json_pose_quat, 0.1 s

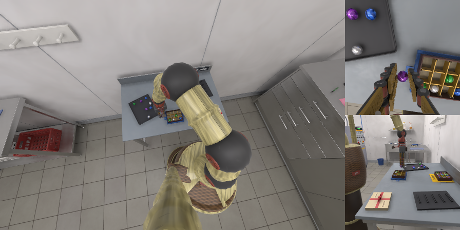R 362 385 76, -1 0 -100, 59 -81 0, 22. Base. Camera 31 212 999, 35 8 -93, 24 -97 0
{"arm": {"position": [0.362, 0.385, 0.076], "rotation": [0.001, -0.950, -0.311, 0.004], "gripper": 0.022}, "base": [0.000, 0.000, 0.000]}

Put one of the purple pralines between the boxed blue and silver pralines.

{"arm": {"position": [0.371, 0.324, 0.077], "rotation": [-0.004, -0.950, -0.311, 0.005], "gripper": 0.020}}
